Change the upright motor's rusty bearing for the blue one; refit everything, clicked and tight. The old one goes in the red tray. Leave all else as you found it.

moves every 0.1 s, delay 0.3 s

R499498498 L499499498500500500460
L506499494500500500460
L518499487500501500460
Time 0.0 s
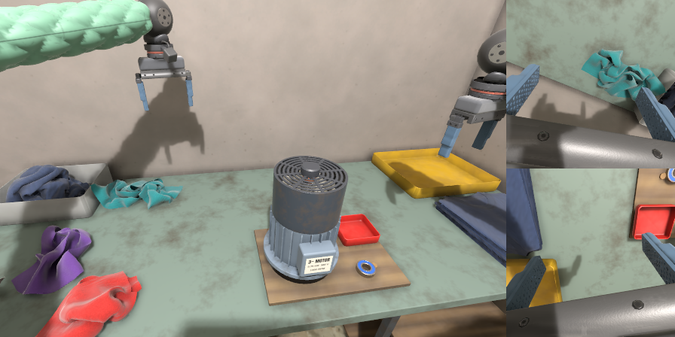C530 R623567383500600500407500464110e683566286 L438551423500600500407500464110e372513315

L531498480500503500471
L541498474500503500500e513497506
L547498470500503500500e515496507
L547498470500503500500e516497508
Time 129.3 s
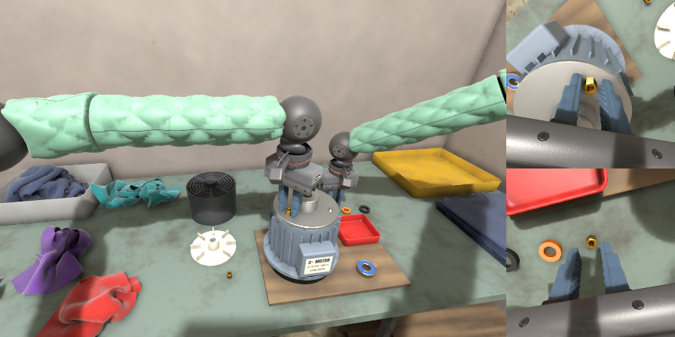C530 R565633414500600500401500486023e641508338 L518593358500600500440500580021e395536331

L499498499500555500500
L499498499500557500500
L500499499500557500500e503514503
L500499498501555500500
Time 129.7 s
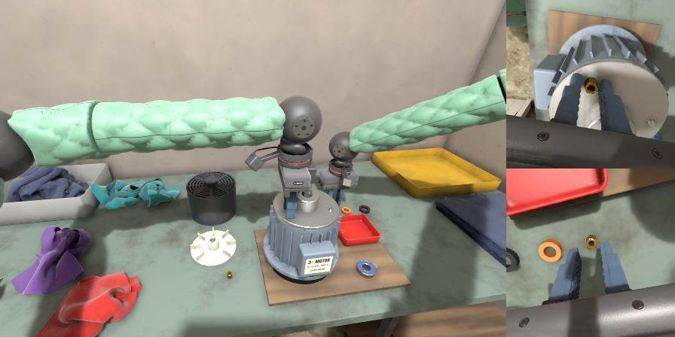C530 R565633414500600500401500486023e641508338 L518593358500600500517500599021e395540332

L500498498501555500500
L499498498500555500500e502511502
L499499499500556500500
L499499499500556500500
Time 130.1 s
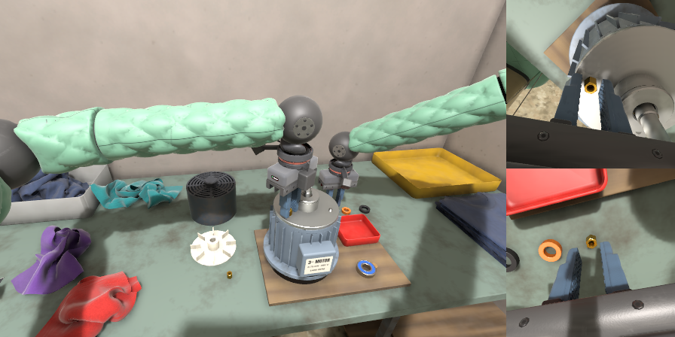C530 R565633413500600500401500486023e641508338 L518593358500600500584500554021e395545333

L500499498500556500500e503511502
L500498498500555500500
L500498498500549500500
L499499499500541500500e502506501
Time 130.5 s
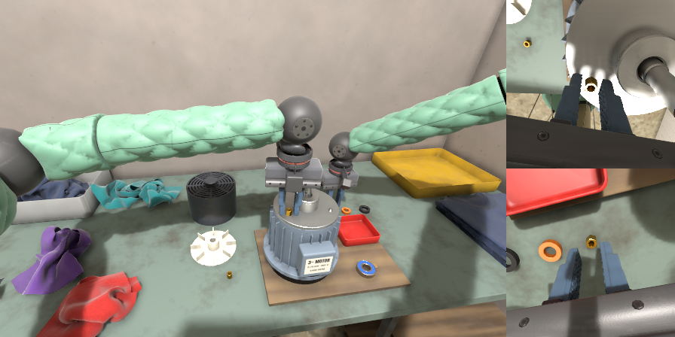C530 R565633414500600500401500486023e641508338 L518593358500600500597500474021e395548333

L499499499500524500500
hold
hold
L500498498500500500479
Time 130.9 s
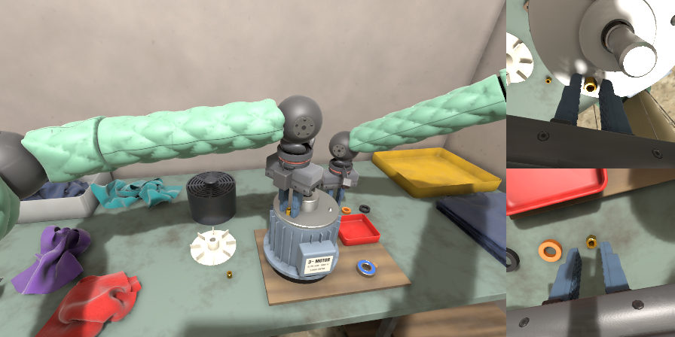C530 R565632413500600500401500486023e641507338 L518592358500600500568500427021e395549333

hold
hold
hold
hold
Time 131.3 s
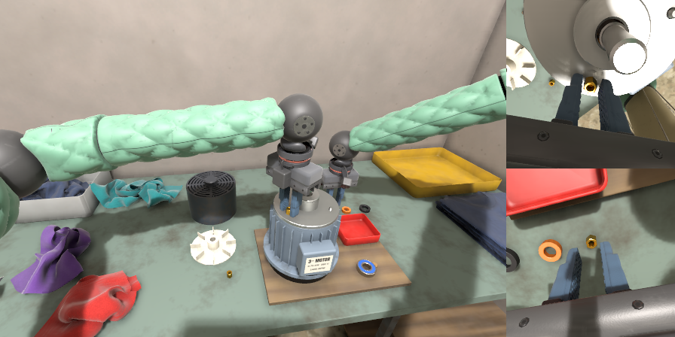C530 R565632413500600500401500486023e641508338 L518592358500600500566500425012e395548333

hold
L500499498500477499500
L500499498500454499500
L500499499500444500500
L500499499500444500500e503496501
L499499499500445500500
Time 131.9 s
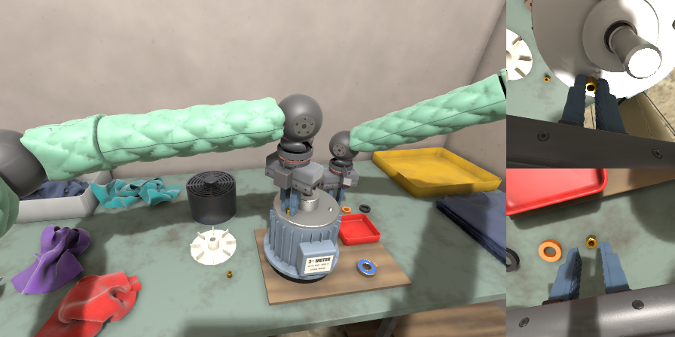C530 R565632413500600500401500486023e641508338 L518592358500600500586500450012e395548333

L499499499501444500500
L499499499500444500500e502495500
L499499499500444500500
L499499498500444500500
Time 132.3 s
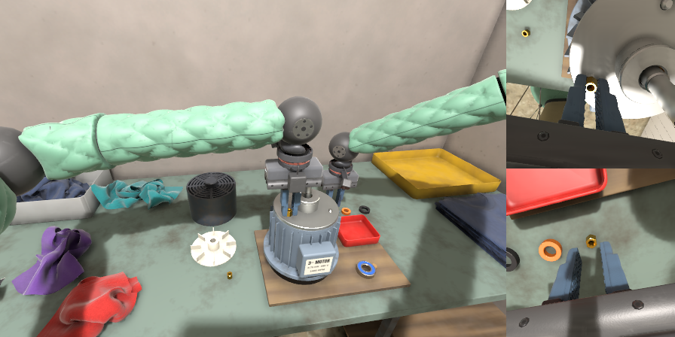C530 R565633414500600500401500486023e641508339 L518593358500600500598500520012e395547333

L499499498500444500500e503493500
L499499498500445500500
L499499498500444500500
L499499498500443500500e504492500
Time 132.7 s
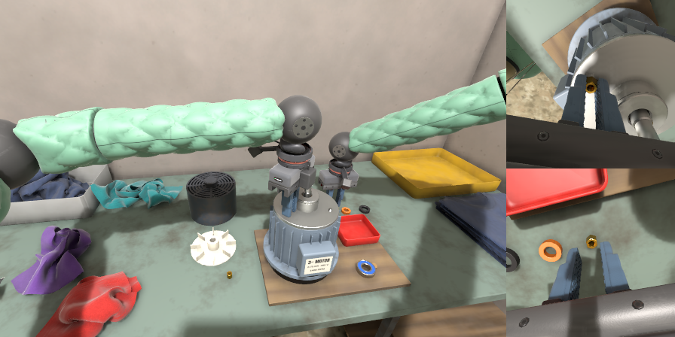C530 R565633414500600500401500486023e641508338 L518593358500600500543500590012e395542332

L499499498500444501500
L499499498500445501500
L499499498500444500500e504492500
L499499498500443500500
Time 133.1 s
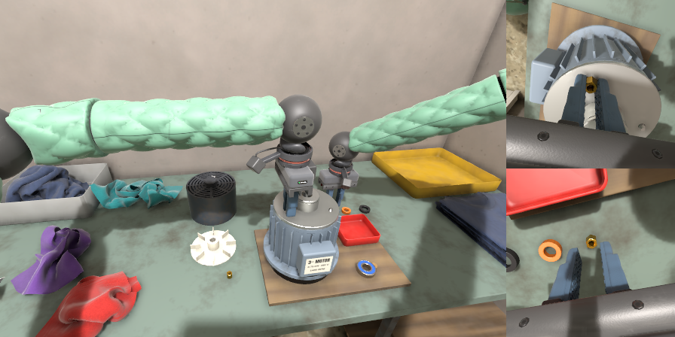C530 R565633413500600500401500486023e641508338 L518593358500600500463500593012e395537332

L499499498500444500500
L499499498500444500500e504490499
L499499498500445500500
L499499498500445500500
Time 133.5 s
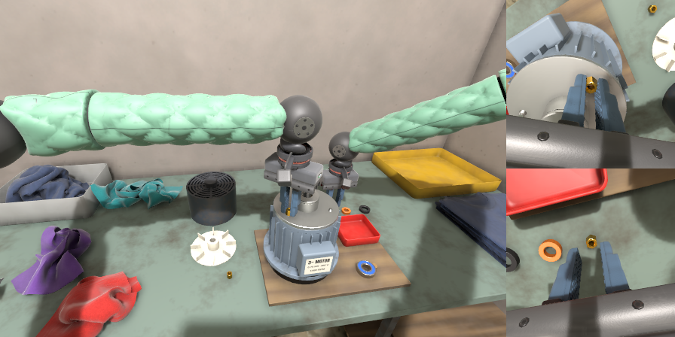C530 R565633413500600500401500486023e641508338 L518593358500600500406500535012e395532331

L499499498500445500500e505488499
L499499498500444500500
L499499498500445500500
L500499498500447500500e506487498
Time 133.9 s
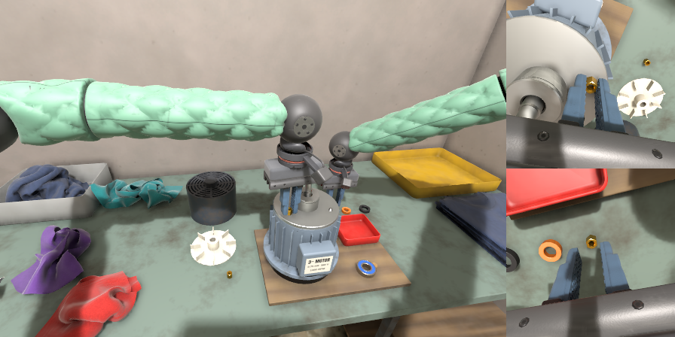C530 R565633413500600500401500486023e641508338 L518593358500600500410500456012e396525330

L500499498500455500510
L500499498500472500509
hold
L499498499
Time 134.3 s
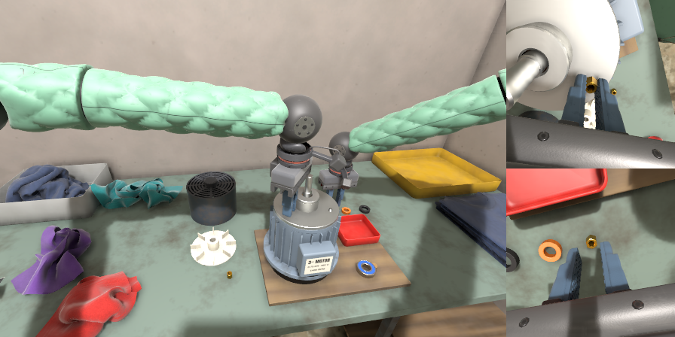C530 R565633414500600500401500486023e641508339 L518593358500600500464500407016e397518328

hold
hold
hold
L499498498500523500500
L499498498500545500500e500519506
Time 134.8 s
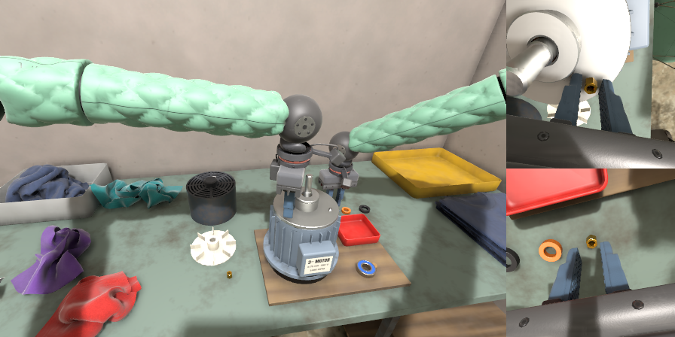C530 R565633414500600500401500486023e641508338 L518593358500600500473500404021e397518328

L500499499500555500500
L500499499500555500500
L500499499500556500500e501521506
L499498498500556500500
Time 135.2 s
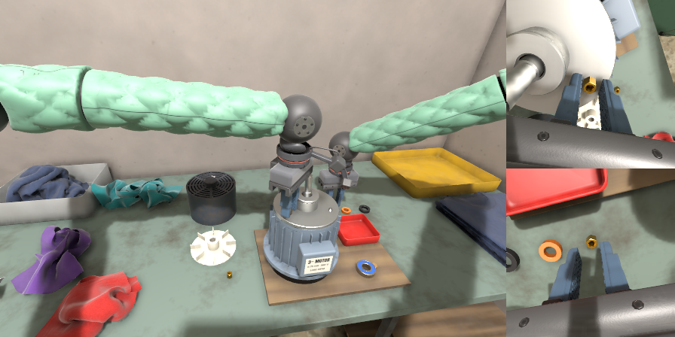C530 R565633414500600500401500486023e641508338 L518592358500600500436500423021e396521328

L499498498500556500500
L499499498500556500500e502519505
L500499499500556500500
L500499499500556500500e502516504
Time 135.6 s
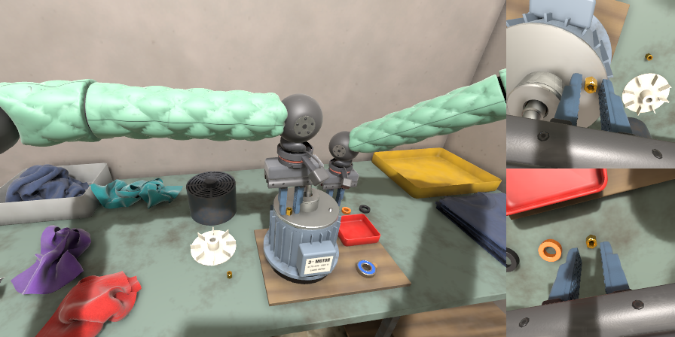C530 R565633414500600500401500486023e641508338 L518592358500600500400500506021e395530331

L500499499500557500500
L499498499500556500500
L499499498500555500500e501514503
L499499498500555500500
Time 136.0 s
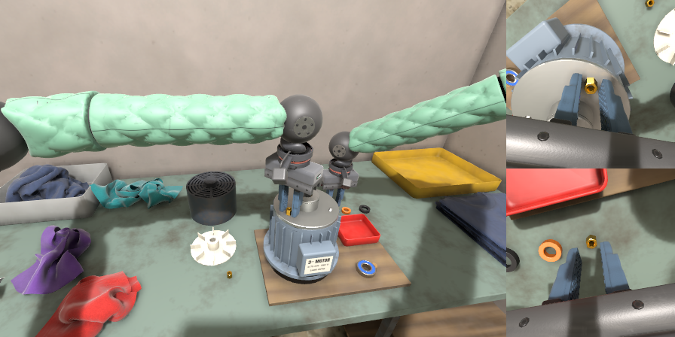C530 R565633414500600500401500486023e641508338 L518592358500600500437500577021e395535332

L500498498500557500500
L500499498500556500500e503514503
L500499499500556500500
L499498499500556500500
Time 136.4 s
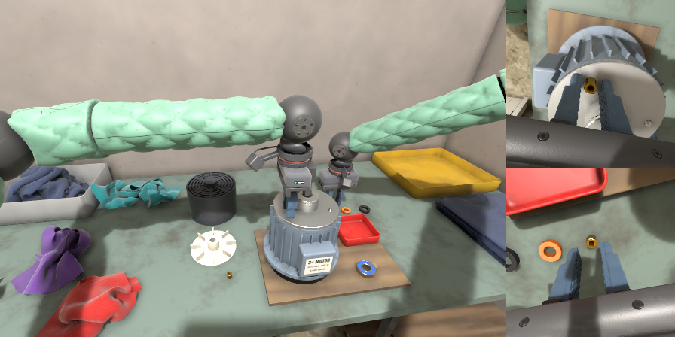C530 R565633414500600500401500486023e641508338 L518593358500600500503500600021e395539332

L499498498500556500500e501512502
L499499498500557499500
L500499499500556500500e502511502
L500499499500556500500
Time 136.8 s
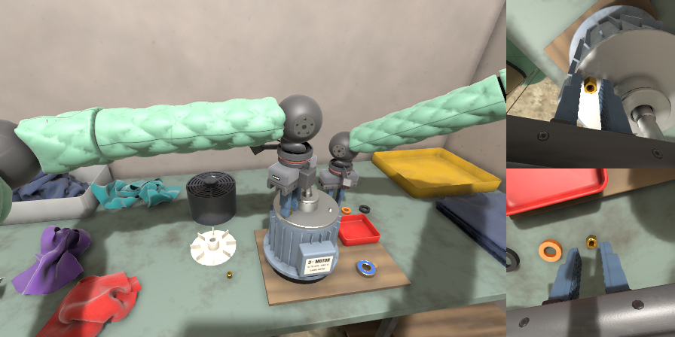C530 R565633413500600500401500486023e641508338 L518593358500600500581501558021e395545333

L500498498501557500500e504509502
L499499498500556500500
L499498498500549500500
L500498499500540500500e504508502
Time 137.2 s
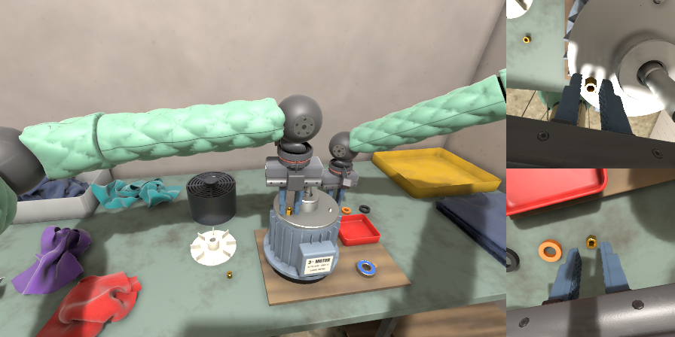C530 R565633413500600500401500486023e641508338 L518593358500600500598500479021e395548333

L500499499500524500500
L499499499500509500500
L499499498
L499498498500500500479
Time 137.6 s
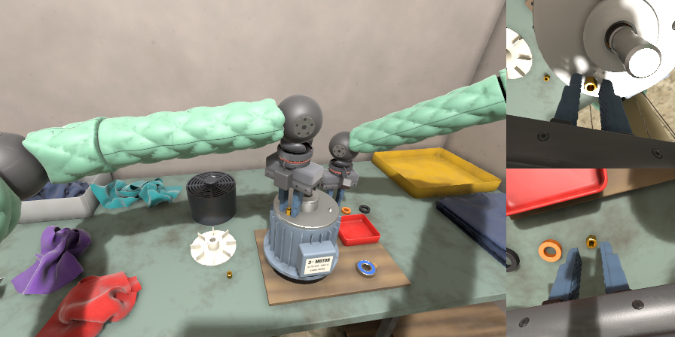C530 R565633414500600500401500486023e641508338 L518593358500600500571500430021e396550334

hold
hold
hold
hold
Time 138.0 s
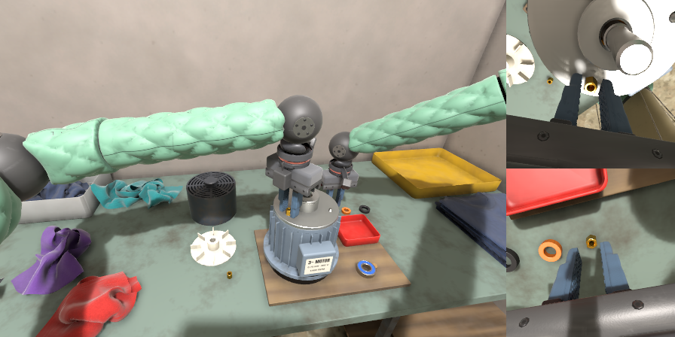C530 R565633413500600500401500486023e641508338 L518593358499600500570500428017e395550334

hold
L500498499501477500500
L500498499501454500500e501495500
L500498499501444500500
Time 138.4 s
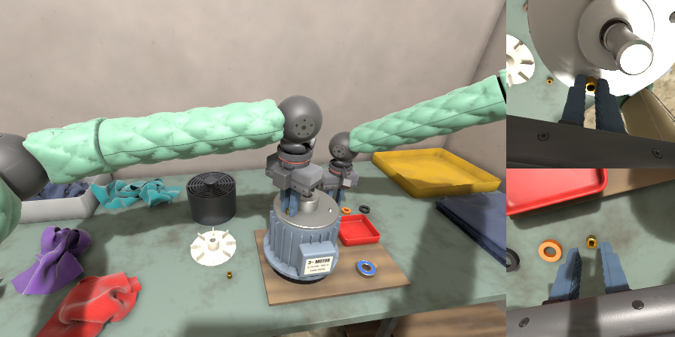C530 R565633414500600500401500486023e641508338 L518593358499600500570500428012e395550334

L500498499500445500500
L499498499501443500500e500496500
L499498499501444500500
L499498499500445500500e501494500
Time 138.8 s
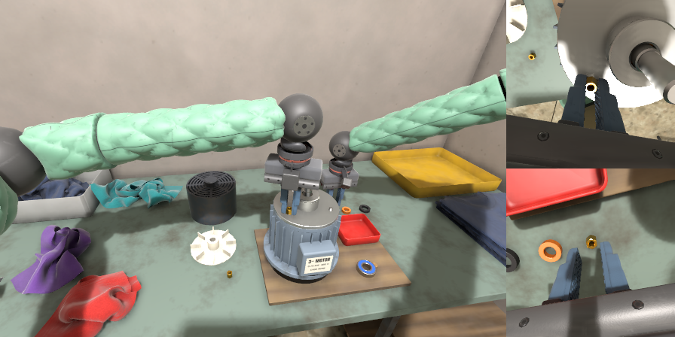C530 R565632414500600500401500486023e641508338 L518592358500600500599500483012e395547333

L499498499500444500500
L499498499501443500500
L499498499500444500500e503493500
L499498499500443500500
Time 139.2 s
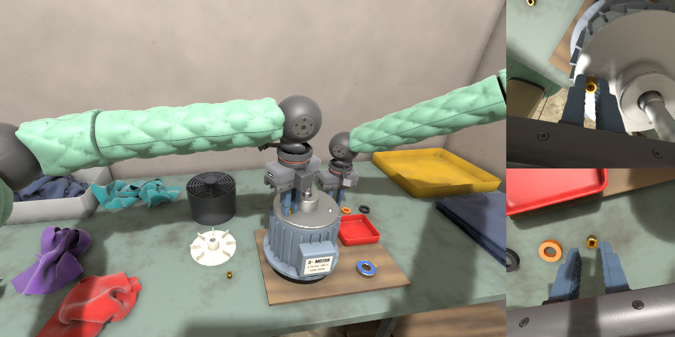C530 R565633414500600500401500486023e641508338 L518593358500600500579500561012e395545333

L499498498500444500500
L499498498500445500500e503492500
L499498498500444500500
L499498498500443500500
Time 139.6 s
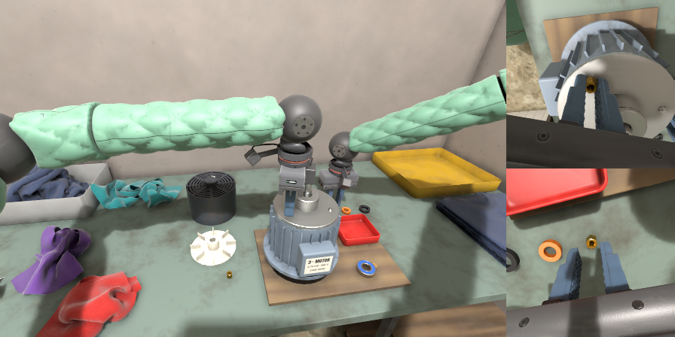C530 R565633414500600500401500486023e641508338 L518592358500600500499500600012e395540332

L499498498500444500500e505492500
L499498498500443500500
L499498498500444500500e504489499
L499498498500445500500
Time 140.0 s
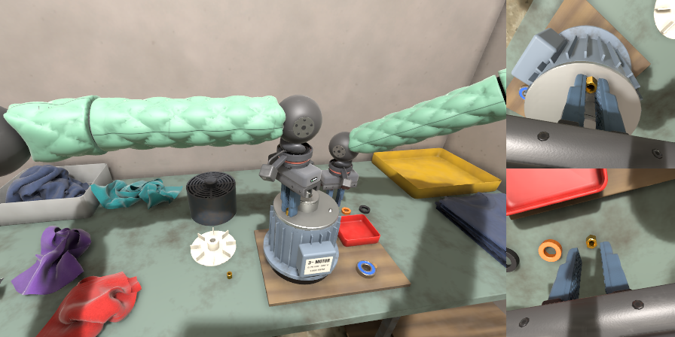C530 R565633413500600500401500486023e641508338 L518593358500600500426500567012e395535331

L499498498500444500500
L499498498500444500500e505488499
L499498498500444500500
L499498498500444500500e506488499
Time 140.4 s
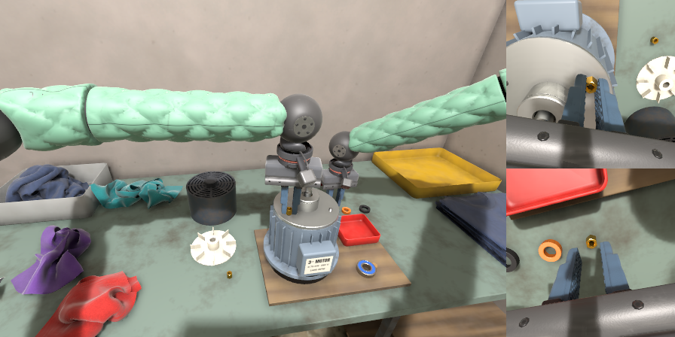C530 R565633413500600500401500486023e641508338 L518592358500600500400500491012e395529330

L500498498500445500500
L500498498500449500500e506486498
L500498498500455500510
L500498498500472500509
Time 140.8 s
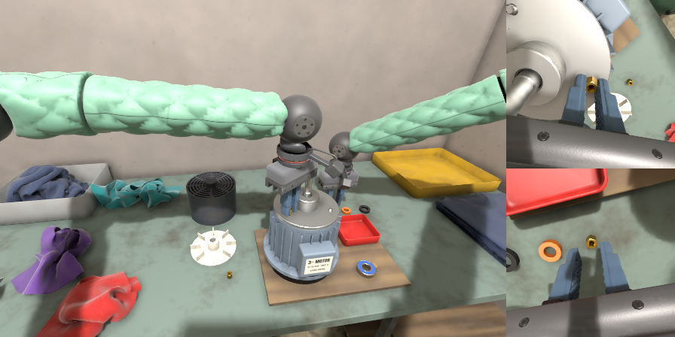C530 R565633413500600500401500486023e641508338 L518592358500600500439500421012e396522329

hold
hold
hold
hold
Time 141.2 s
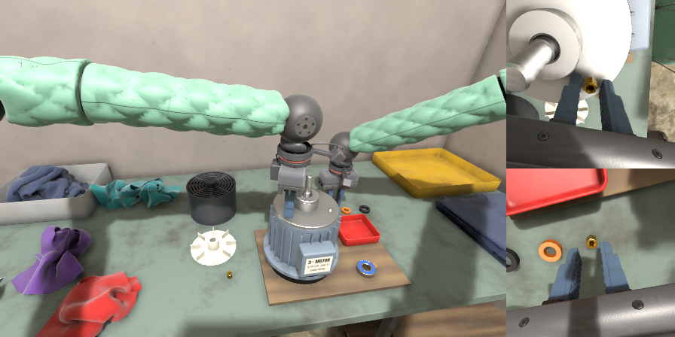C530 R565633414500600500401500486023e641508339 L518592358500600500478500402021e397517328

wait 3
L499499499500523500500
L499499499500546500500e500519506
L499499498500555500500
L500498498500556500500
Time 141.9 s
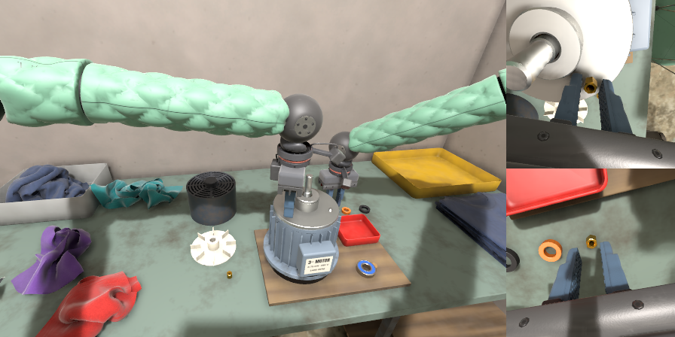C530 R565633414500600500401500486023e641508338 L518592358500600500474500403021e397519328

L500499498500556500500e501521506
L500498499500557500500
L499498499500555500500
L499499499500557500500e501520505
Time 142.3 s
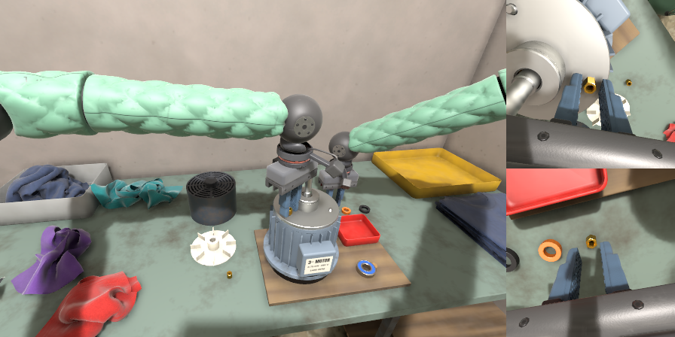C530 R565633414500600500401500486023e641508338 L518592358500600500412500452021e396526330

L499499498500556500500
L499499498500555500500
L500499498500556500500e503516504
L500498499500556500500
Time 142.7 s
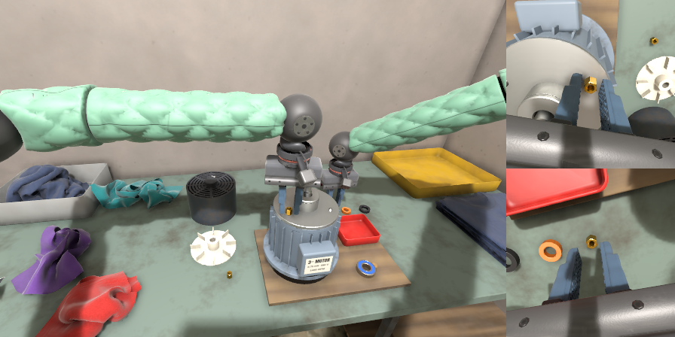C530 R565633413500600500401500486023e641508338 L518592358500600500405500532021e395533331

L500498499500556500500
L499499498500555500500e502514503
L499499498501555500500
L499499498501556500500
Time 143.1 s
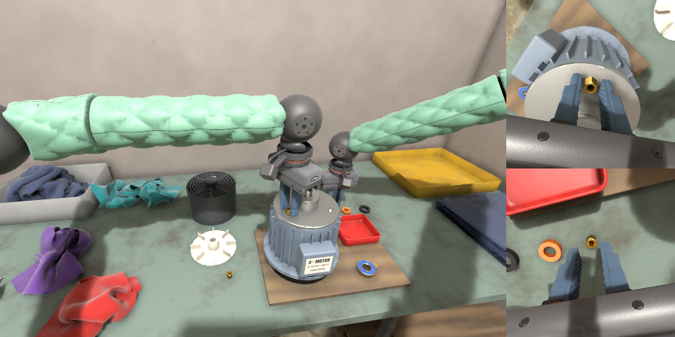C530 R565633414500600500401500486023e641508338 L518592358500600500459500591021e395539332

L500499499500557500500e503514503
L500498499500556500500
L500498499500557500500
L499499498500557500500e503511502
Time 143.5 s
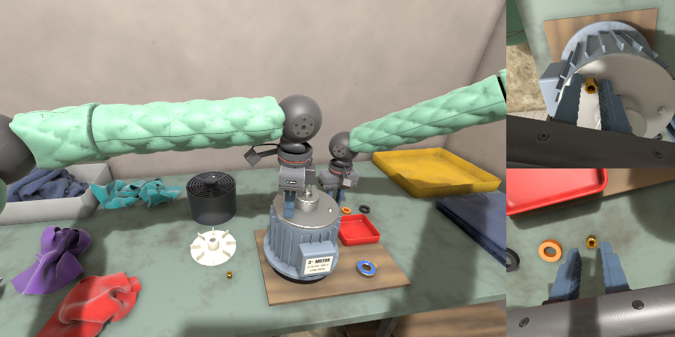C530 R565633414500600500401500486023e641508338 L518592358500600500529500596021e395542332

L499499498500556500500
L500498498501555500500
L500498499501555500500
L499498499500554500500e503510502
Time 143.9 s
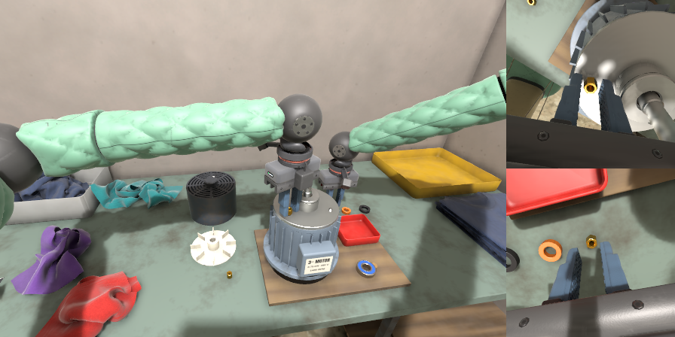C530 R565632413500600500401500486023e641508338 L518592358500600500594500534021e395546333

L499499498500549500500
L500499498500540500500
L500499498500525500500
hold
